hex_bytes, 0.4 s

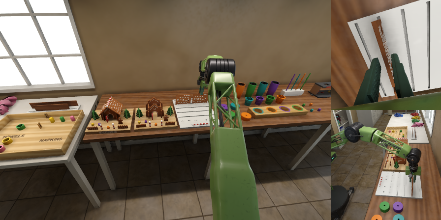R 305 664 1123, 0 100 0, 11 0 -99, 22. Base. Camera 757, 0 60 80, 100 0 0

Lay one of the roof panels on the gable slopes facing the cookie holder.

8028019C8800800800CA8800800800
